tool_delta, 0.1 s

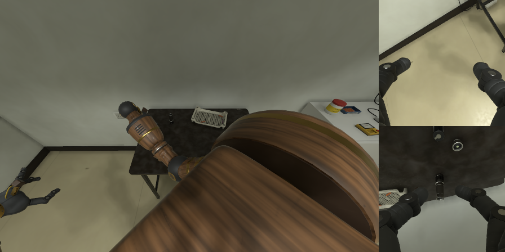R -235 584 548, 16 88 45, -94 0 34, 32, tips 0 -26 145, 23 100 131, 0 24 147, -23 100 131. L -618 585 189, -1 68 73, 83 42 -37, 76, tips 0 48 145, 23 -102 130, 0 -46 147, -23 -102 130. Camera 781, 0 74 68, 100 0 0

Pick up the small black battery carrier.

R503500505500500500501t500500501i500503497m500500500r500503497 L497502504500500500501t500500500i500501500m500500500r500501500
